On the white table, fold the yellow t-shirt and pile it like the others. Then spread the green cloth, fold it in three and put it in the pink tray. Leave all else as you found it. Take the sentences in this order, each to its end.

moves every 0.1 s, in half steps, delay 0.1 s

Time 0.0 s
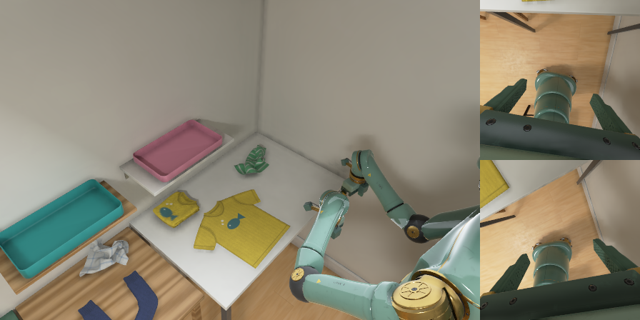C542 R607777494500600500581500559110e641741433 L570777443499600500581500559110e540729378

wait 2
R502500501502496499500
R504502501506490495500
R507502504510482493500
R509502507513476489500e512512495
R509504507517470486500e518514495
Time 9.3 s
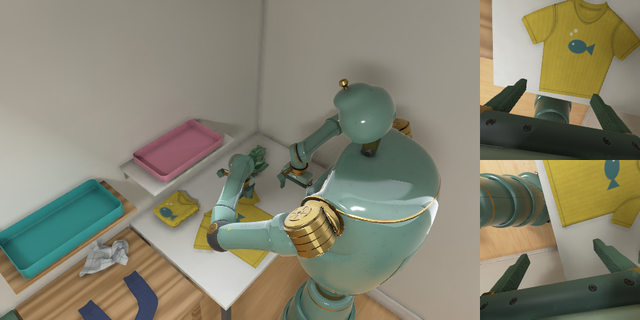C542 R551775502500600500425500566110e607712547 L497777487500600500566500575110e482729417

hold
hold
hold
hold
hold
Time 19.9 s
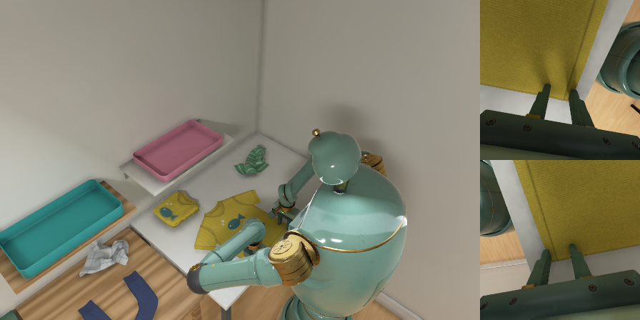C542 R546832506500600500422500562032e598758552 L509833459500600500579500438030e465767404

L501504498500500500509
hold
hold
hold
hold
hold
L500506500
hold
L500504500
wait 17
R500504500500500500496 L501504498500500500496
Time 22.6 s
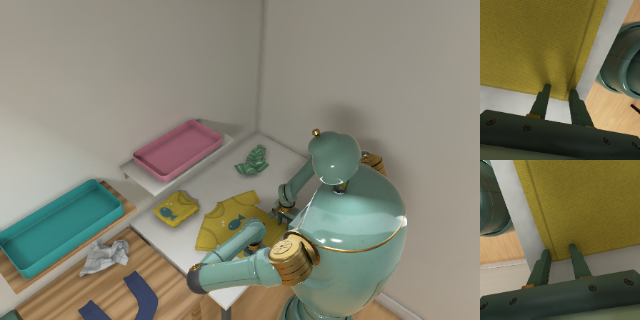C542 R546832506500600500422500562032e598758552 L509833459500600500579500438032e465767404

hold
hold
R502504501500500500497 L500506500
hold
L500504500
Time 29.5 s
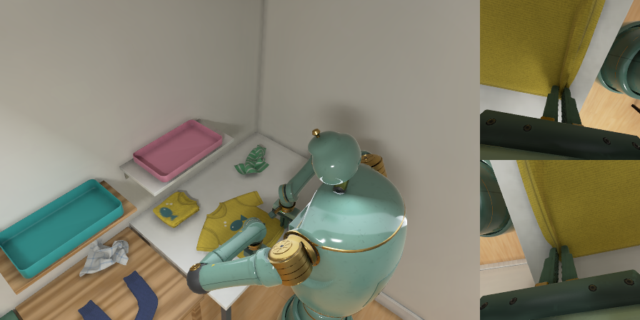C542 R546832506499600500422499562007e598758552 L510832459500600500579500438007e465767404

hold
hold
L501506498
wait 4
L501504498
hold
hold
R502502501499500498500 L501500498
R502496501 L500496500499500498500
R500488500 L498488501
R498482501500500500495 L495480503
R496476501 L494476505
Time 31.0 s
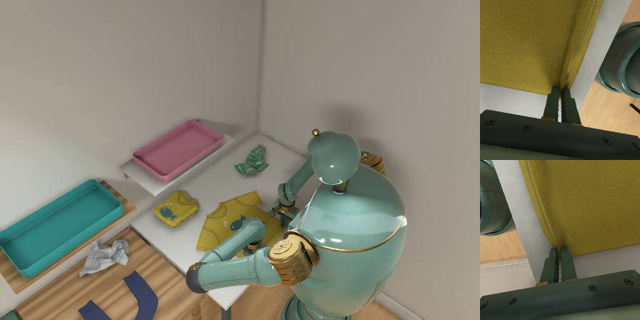C542 R546831506500600500422500562006e598758553 L509831460501600499579499438007e464767404

R496472501 L492472506
R495470503501500502500 L490470507501502502500
R492468506503502503500 L490468507505504506500
R491466504505504504500 L487466509505504506500
R490466505505504506500 L487466511503504505500
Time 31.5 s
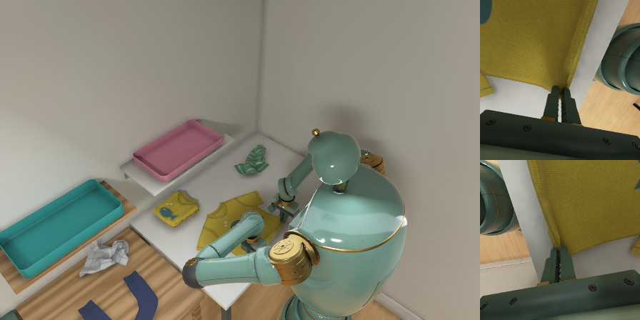C542 R544823507499600501422498563004e597753554 L507823462498600502577502437007e462762405

R490464507505504506500 L484464512503504505500
R489460509505504506500 L483462514505504506500
R487460509505504506500 L482460513505504506500
R487462509503504503500 L483460514503504505500
R492474506 L489474509
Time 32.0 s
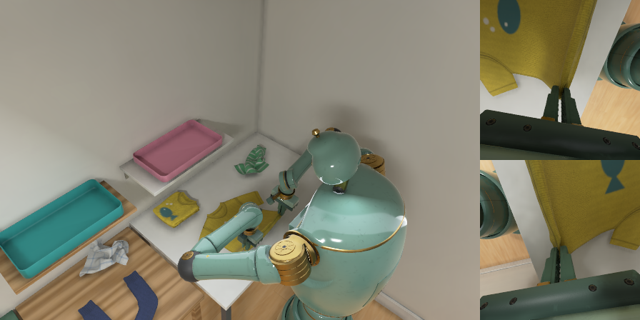C542 R541812509494600506425491566004e596747556 L502813465494600505575508434007e459755407

L497492503502500501500
hold
hold
hold
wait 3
R498480501501500502500 L498478501
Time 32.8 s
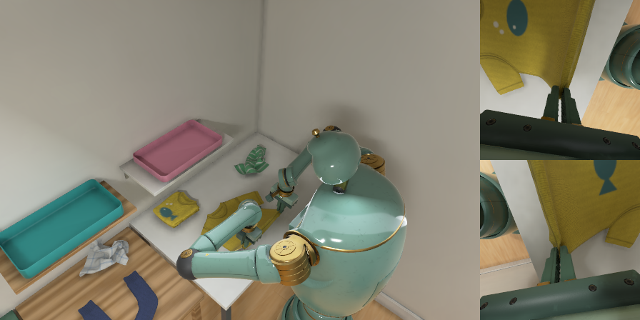C542 R540810510494600506425491566004e595745557 L501811466493600506575509434007e458753408

R495460503 L494458505
R494452505 L494452505
R495452503 L497452503
R495450503 L497450503
R498452501 L497452503
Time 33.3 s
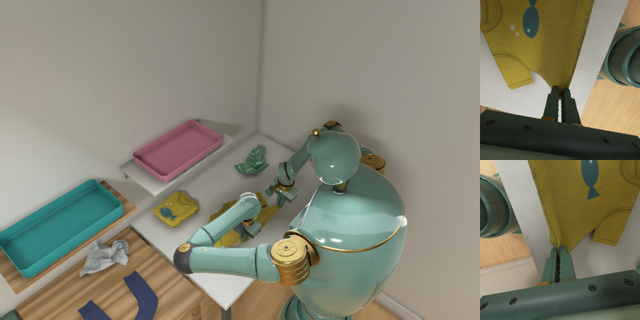C542 R539801511492599506425490566004e594739558 L500801467493600507575510434007e456746409

R499452502 L498450501
R499452502 L500450500e496466507
R498450499 L500450500e498468508
R498450499502502501500 L500450500
R500450500 L500450500
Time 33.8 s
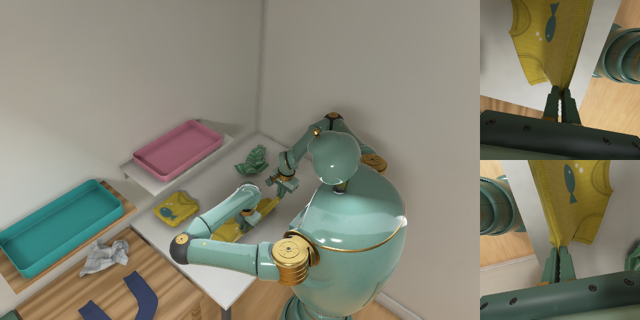C542 R539788511492599506425490566004e593729559 L499787467493600507575510434007e454736411

R500450500 L500450500
R502448499498500499500 L502448499
R506446495499500498500 L505446497498502499500
R508446494499500498500 L508444494497502497500
R509446490497500497500 L509446490497500497500
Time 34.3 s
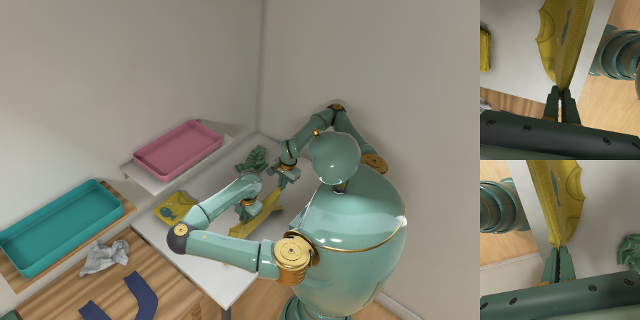C542 R539773511492599507426490567004e594718559 L500773467493600506574509434007e454723412

R512446489497500497500 L512446489
R514446487 L514448487497500497500
R517450486499500498500e504468495 L517450486e506462500
R517456484497500495500 L517454484499500498500e505470497
R520460483 L520460483
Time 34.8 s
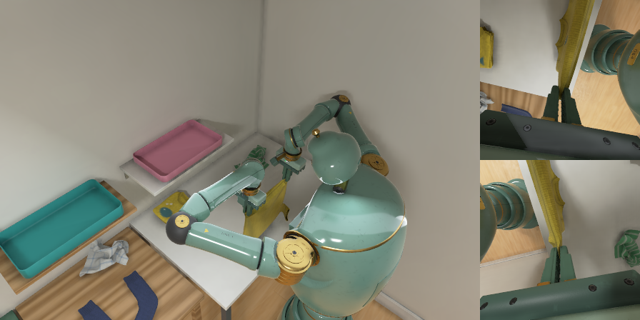C542 R542759508494600505426493567004e595707557 L503759464495600504574506433007e455711411

R523462479 L523464479498500499500
R528466475 L528466475
R533470472 L533468472
R536472469 L536470469
R534476468 L534474468
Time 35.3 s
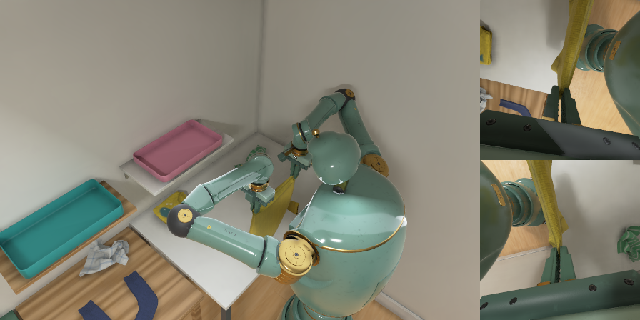C542 R548750503496600504426494567004e597698555 L509750459496600503574505433007e457701410

R523484479 L523484479
hold
R500500500 L500500500
hold
hold
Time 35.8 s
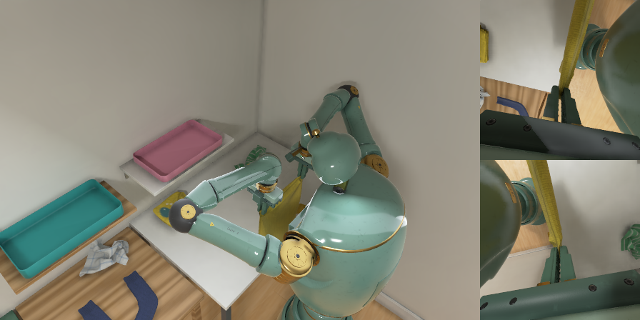C542 R554746498496600504426495567004e599694554 L514746454496600503574505433007e459696410

hold
hold
hold
hold
hold
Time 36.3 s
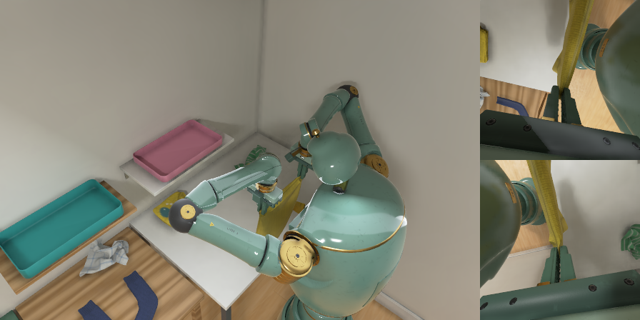C542 R554746498496600504426495567004e599694554 L514746454496600503574505433007e459696410

hold
hold
hold
hold
hold
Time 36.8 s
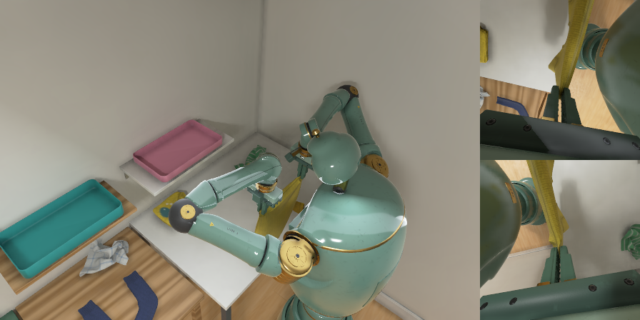C542 R554746497496600504426495567004e599694554 L514746454496600503574505433007e459696410

hold
hold
hold
hold
hold
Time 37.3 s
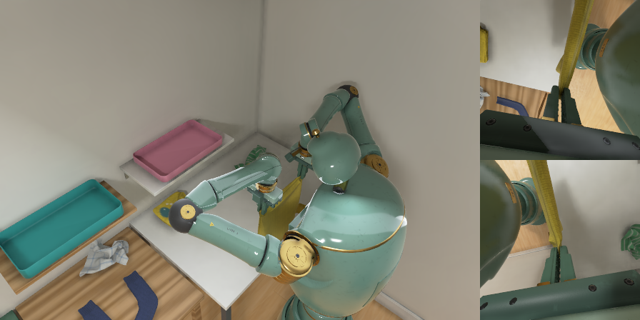C542 R554746497496600504426495567004e599694554 L514746454496600503574505433007e459696410

hold
hold
hold
hold
hold
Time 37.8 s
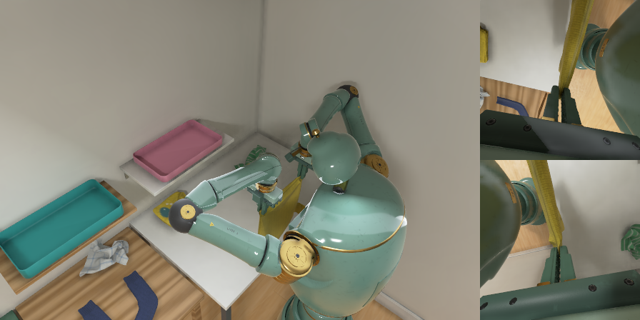C542 R554746497496600504426495567004e599694554 L514746454496600503574505433007e459696410

hold
hold
hold
hold
hold
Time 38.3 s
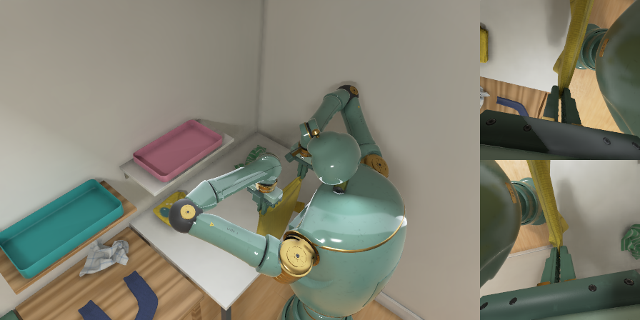C542 R554746497496600504426495567004e599694554 L514746454496600503574505433007e459696410

hold
hold
hold
hold
hold
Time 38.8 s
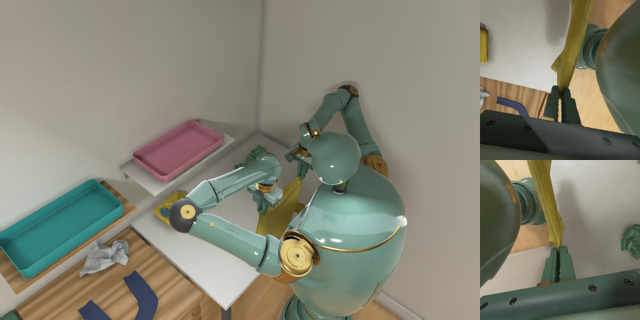C542 R554746497496600504426495567004e599694554 L514746454496600503574505433007e459696410

hold
hold
hold
hold
hold
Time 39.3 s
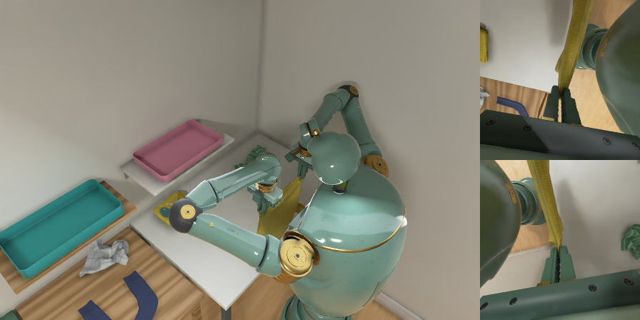C542 R554746497496600504426495567004e599694554 L514746454496600503574505433007e459696410

hold
hold
hold
hold
hold
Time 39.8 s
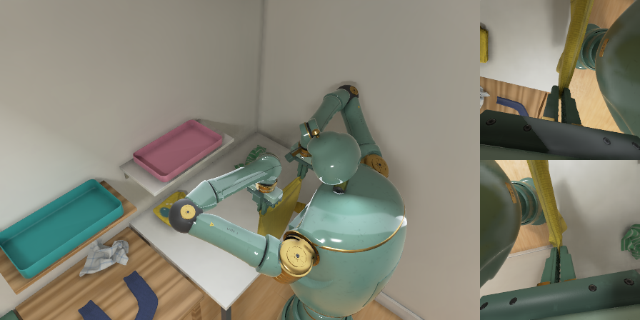C542 R554746497496600504426495567004e599694554 L514746454496600503574505433007e459696410

hold
hold
hold
hold
hold
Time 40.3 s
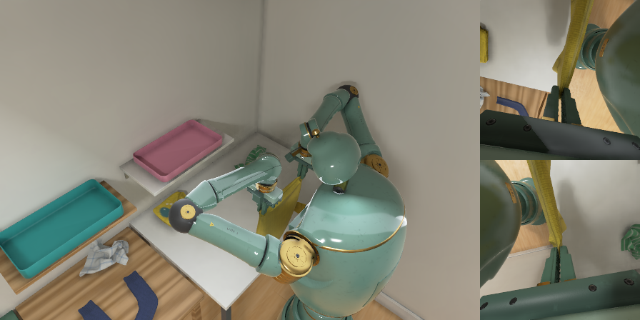C542 R554746497496600504426495567004e599694554 L514746454496600503574505433007e459696410

hold
hold
hold
hold
hold
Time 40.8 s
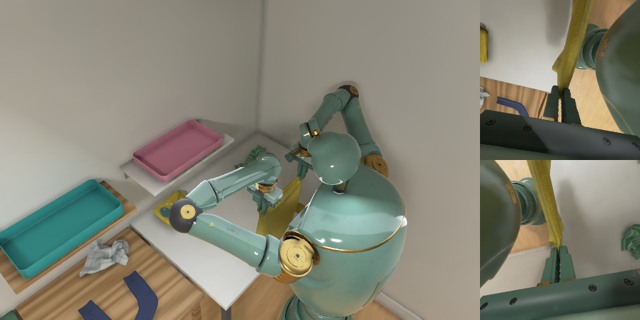C542 R554746497496600504426495567004e599694554 L514746454496600503574505433007e459696410

hold
hold
R497516503 L499518502
R494534507 L496536505
R491540510 L492540506501500498500
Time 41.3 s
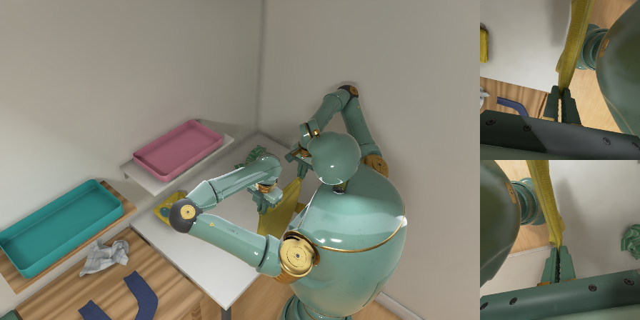C542 R554747498496600504426495567004e598695554 L514747454496600503574505433007e458697410

R489536509 L490536507
R487534511 L489534509
R486532513 L486532513501500502500e494534507
R483530516501500502500 L483530516e494536507
R480526519 L480528517
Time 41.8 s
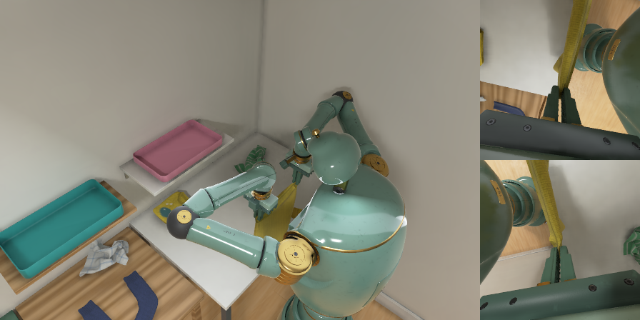C542 R550758501496600503426495567004e596703556 L511758457496600503574505433007e456707411

R480526519503500503500 L478526519501500502500
R478526519 L477526521
R477526521501500502500 L477526521503500503500
R477528521 L476526520
R478528519501500502500 L478528519
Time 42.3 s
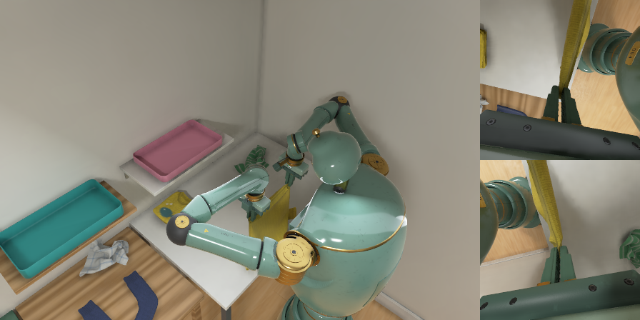C542 R544765506495600505426493566004e595710558 L505765462495600504574507433007e454715412

R478528519 L478530519
R478528519 L478530519
R477528521e495534503 L477528521
R477530521 L477530521
R477530521501500502500 L477530521501500502500
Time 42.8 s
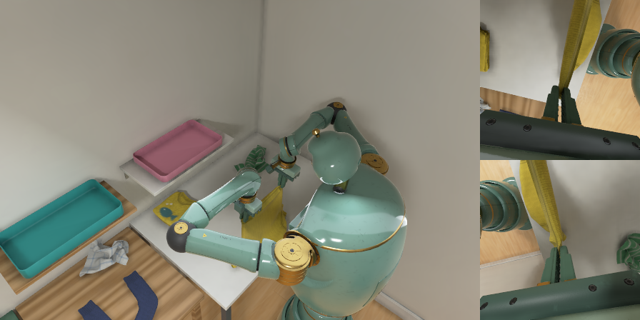C542 R539772511494600505426492566004e593718559 L500773467495600505574507433007e454723412

R477530521 L477530521
R477530521 L477530521502500501500
R476530520 L476530520e502538499
R476530520 L476530520
R476530520 L475530522501500502500
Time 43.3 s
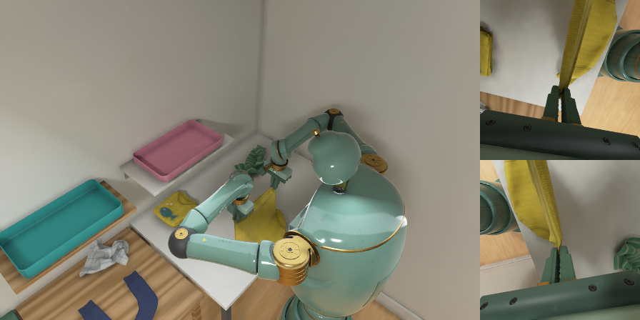C542 R531782518493600506426491566004e592726559 L492782474494600505574508433007e454732412

R477530522 L477532522
R477530522501500502500 L477532521
R476530520 L477530521502500501500
R476530520 L477530521
R477532521 L477532521
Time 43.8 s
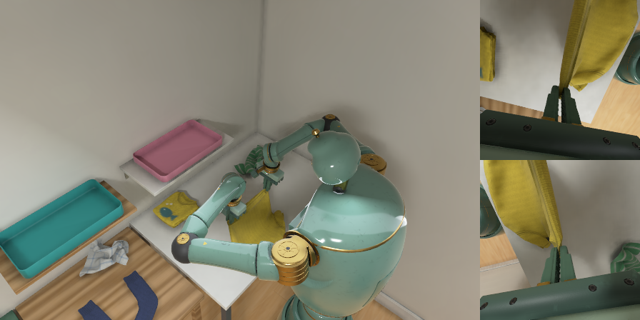C542 R525791524493600506426491566004e590732558 L486791480493600506574509434007e455739413

R477532521 L476532520
R477532521 L478532519
R478530519 L478530519
R478530519 L477530521
R477530521 L477532521
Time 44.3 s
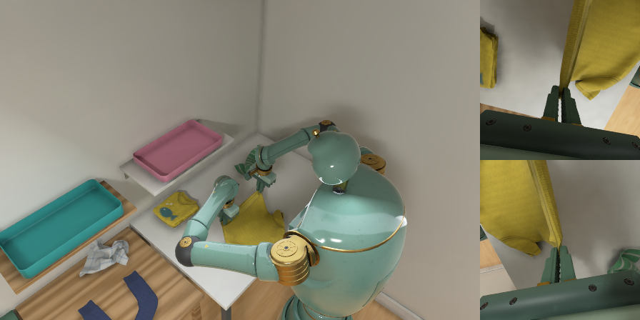C542 R519799529493600506426491566004e587739556 L480799485494600506574509433007e457746415

R477534521 L478534519
R477532521 L478532519
R478532519 L478530519
R478532519 L478532519
R478532519 L477534521
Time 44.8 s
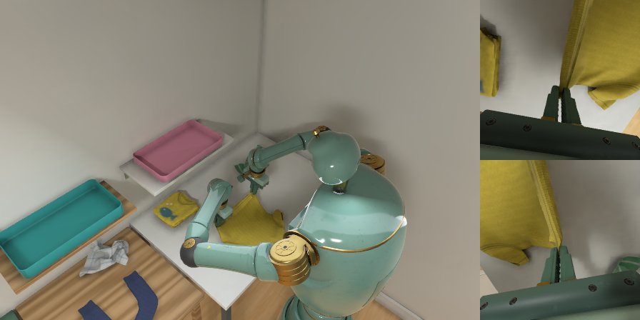C542 R512809535493600506426491566004e584744554 L473809491494600506574509433007e460751417

R477532521 L477534521
R477532521 L478532519501500502500
R478532519 L480532519
R480530517 L480530517
R488518511 L488518511
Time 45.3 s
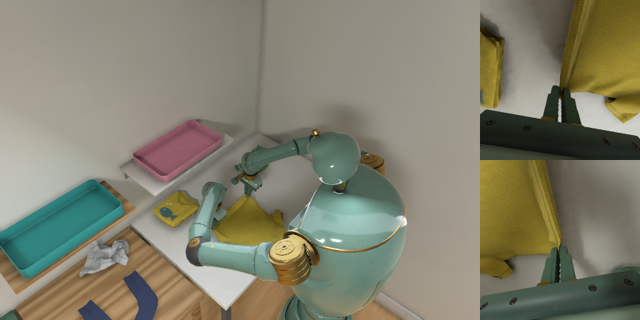C542 R505818541493600506426491566004e579750550 L467818497493600506574509434007e464756422

R497506503 L497506503
hold
hold
hold
hold
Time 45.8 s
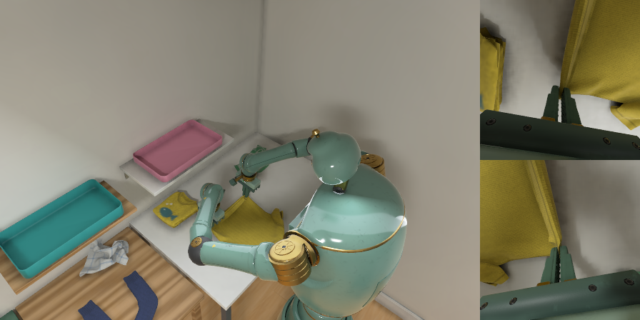C542 R504821542493600506426490566004e578751549 L465821498493600507574510434007e465757423

R496508505501500502500 L494506505
R491516510503500503500 L489514509501500502500
R488518511 L488518511503500503500
R488516511503500503500 L488518511503500503500
R490516512 L486516513503500503500
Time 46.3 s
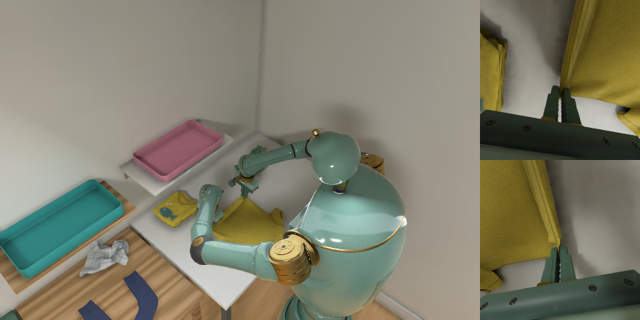C542 R502824544492599508426489566004e577753548 L463824500492599508574511434007e467759424

R488516513503500503500 L486514513503500503500
R485512515503500503500 L486512513503500505500
R487510515503500503500 L485510515
R488508513503500503500 L485508515501500502500
R485508515503500503500 L485506515503498503500
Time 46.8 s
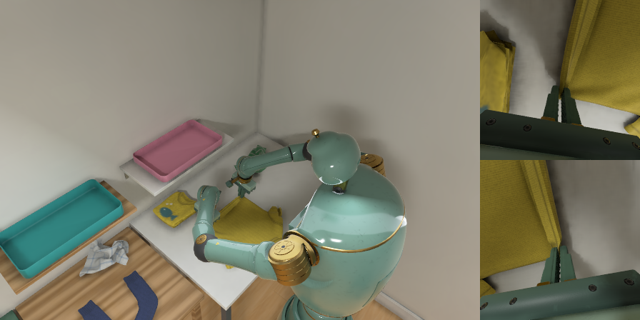C542 R498828548489599510426485566004e574755546 L459828504489599509574515434007e469760428

R483508516503500503500 L485506516503500503500
R483506516503500505500 L483508516503500503500
R483504516 L482506518503500503500
R482504518503500503500 L482504518503500503500
R480504519503500503500 L480502517503500503500
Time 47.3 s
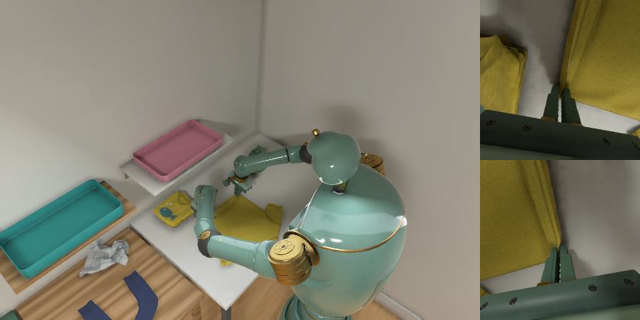C542 R494830552487598512426482565004e571756543 L455830508487598512574517435007e472760432

R480502517 L481502515
R488500511501500502500 L488500511501500502500
hold
hold
hold
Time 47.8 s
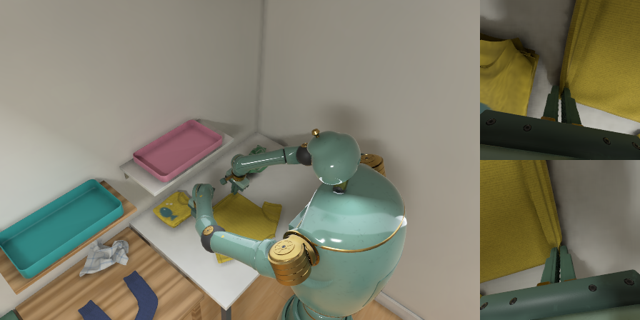C542 R490830556485598513427480565004e568756541 L451830512485598513573520435007e475759436

R502498501500500500518 L500498500500500500515
R502498501500500500536 L500498500500500500533
R500496500 L501496498
R501494498 L501494498
R501488498 L501490498
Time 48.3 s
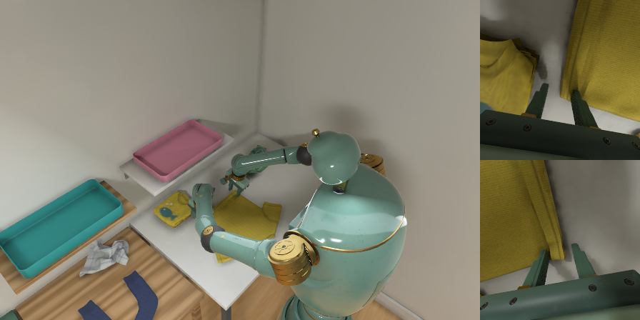C542 R490830556485598513427480565040e568756541 L451830512485598513573520435039e474759436

R500484500 L500484500
R500480500 L500480500
R501476498 L502476499
R503474497 L503474497
R506472495 L505474497
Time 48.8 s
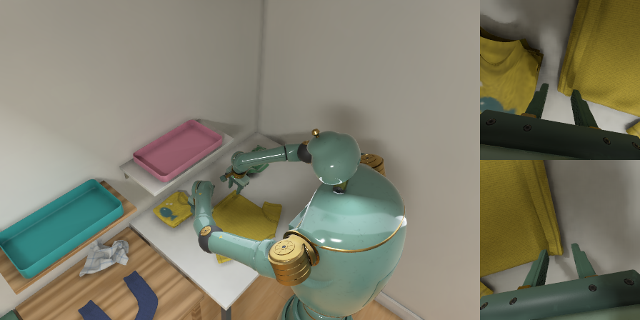C542 R490825556485598513427480565040e569754542 L451825512485598513573520435040e473758435

R508472494 L508472494
R508472494 L509470492
R506480495 L506480495
hold
hold
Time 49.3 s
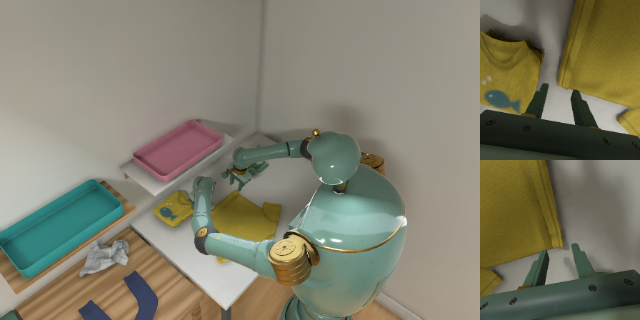C542 R492819554485598513427480565040e571752545 L453819510485598513573520435040e470756432

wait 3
R501498498
hold
R501498498
hold
hold
L502498499
R503498497 L503498497 B502500500
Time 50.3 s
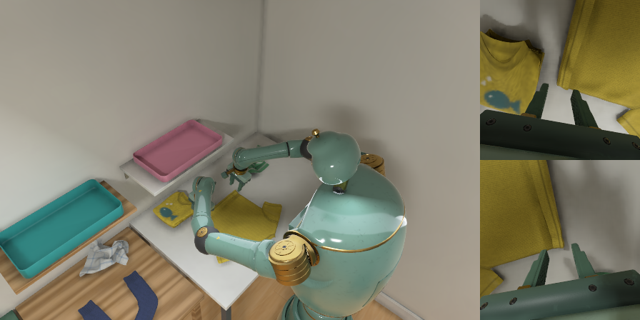C542 R492819554485598513427480565040e571752545 L453819510485598513573520435040e470756432

R509498492 L507498491 B504500500
R511500491 L511500491 B507500500
R516500488 L516500488 B510500500
R519500485 L517500484 B512500500
R520500481 L520500481 B513500500
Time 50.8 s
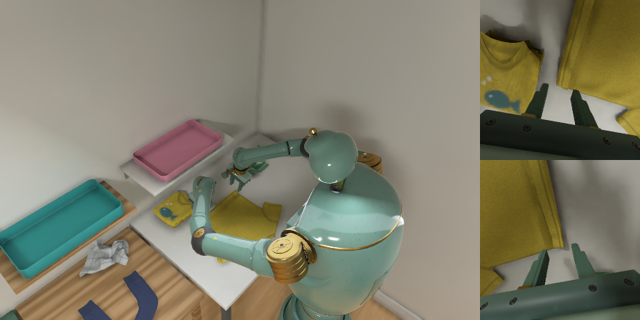C542 R492819554485598513427480565040e572752549 L453819510485598513573520435040e466757432

R522500481 L522498481 B514500500
R522500481 L522500481 B514500500
R520500483 L520500483 B514500500
R517498484 L517498484 B512500500
R515498485 L516498488 B510500500
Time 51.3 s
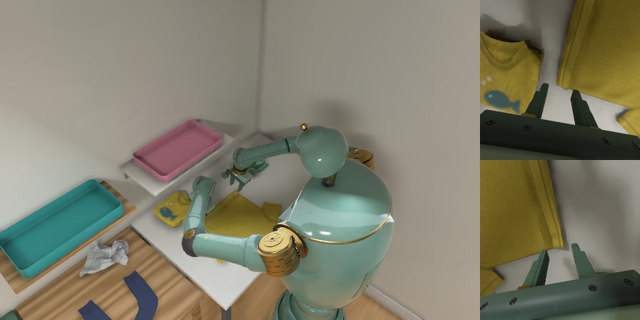C542 R492819554485598513427480565040e571752556 L453819510485598513573520435040e459758431

R513498489 L512498489 B508500500
R508500494 L507498491 B505500500
R503500497
hold
hold
